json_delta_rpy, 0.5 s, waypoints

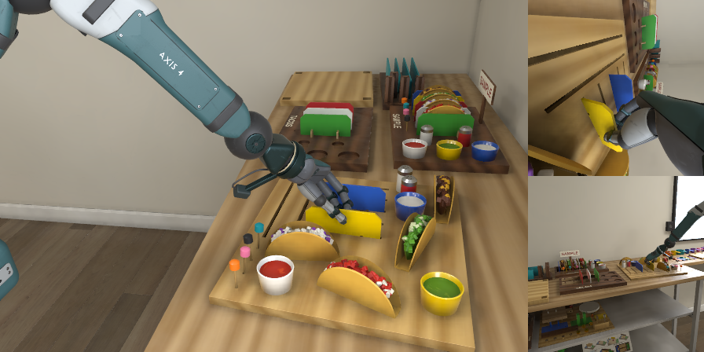R 383 -566 57, -23 -64 -73, 97 -22 -12, 0, tips 16 37 125, 21 53 123, 5 52 121. Base. Camera -298 -591 495, 86 21 -46, 20 -98 -6

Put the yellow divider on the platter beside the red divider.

{"arm": {"position": {"x": 0.2, "y": -0.1, "z": 15.2}, "rotation": {"roll": 0.3, "pitch": -0.1, "yaw": 0.1}, "thumb": {"thumb_x": 0.0, "thumb_y": 16.1, "thumb_z": -6.0}, "index": {"index_x": -1.0, "index_y": -8.1, "index_z": -4.0}, "middle": {"middle_x": 0.1, "middle_y": -7.0, "middle_z": -5.0}}, "base": {"forward": -0.3, "left": 0.0, "turn_left": 0.0}}
